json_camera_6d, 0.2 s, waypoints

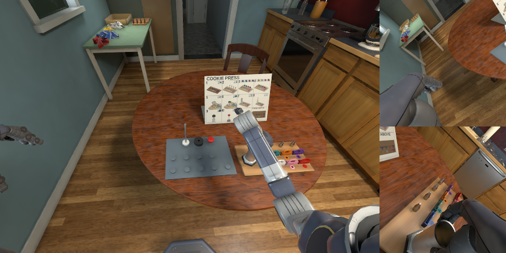R 312 96 712, 2 68 73, 98 -17 13, 39, tips 15 19 124, 24 74 125, 6 74 125, -10 43 56, -22 41 51. L -391 80 347, 0 68 73, 8 73 -68, 96, tips 15 12 123, 21 -106 124, 4 -106 125, -13 -107 122, -28 -104 102. Base. Camera 1471, 0 -68 -73
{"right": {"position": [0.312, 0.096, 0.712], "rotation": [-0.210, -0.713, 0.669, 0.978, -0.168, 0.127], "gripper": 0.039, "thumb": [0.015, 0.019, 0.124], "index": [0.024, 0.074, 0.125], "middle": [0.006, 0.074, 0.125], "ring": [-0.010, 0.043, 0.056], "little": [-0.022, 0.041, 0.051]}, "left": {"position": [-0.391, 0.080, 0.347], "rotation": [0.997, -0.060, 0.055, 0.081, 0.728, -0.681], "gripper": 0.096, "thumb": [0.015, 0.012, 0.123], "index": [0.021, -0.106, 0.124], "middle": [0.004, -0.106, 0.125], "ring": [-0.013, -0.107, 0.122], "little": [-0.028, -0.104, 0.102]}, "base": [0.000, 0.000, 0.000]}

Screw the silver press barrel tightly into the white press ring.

{"right": {"position": [0.311, 0.096, 0.711], "rotation": [-0.102, -0.718, 0.688, 0.995, -0.089, 0.055], "gripper": 0.025, "thumb": [0.019, 0.053, 0.113], "index": [0.022, 0.057, 0.121], "middle": [0.006, 0.056, 0.119], "ring": [-0.010, 0.043, 0.056], "little": [-0.021, 0.041, 0.052]}, "left": {"position": [-0.390, 0.081, 0.347], "rotation": [0.997, -0.061, 0.054, 0.081, 0.729, -0.680], "gripper": 0.096, "thumb": [0.015, 0.012, 0.123], "index": [0.021, -0.106, 0.124], "middle": [0.004, -0.106, 0.125], "ring": [-0.013, -0.107, 0.122], "little": [-0.028, -0.104, 0.102]}, "base": [0.000, 0.000, 0.000]}
